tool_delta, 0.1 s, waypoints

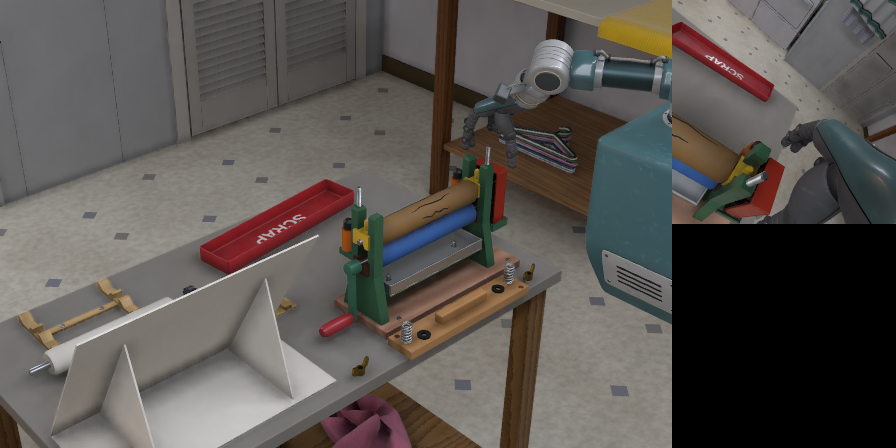R 279 883 1738, 0 100 0, -66 0 75, 89, tips 15 -5 124, 24 99 125, 6 100 125, -10 40 66, -22 39 59. Base. Camera 1116, 0 51 86, 100 1 0

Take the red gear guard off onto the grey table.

R500500519500500500492t500506500i500495500m500495500r500500499l500500500 B500500500
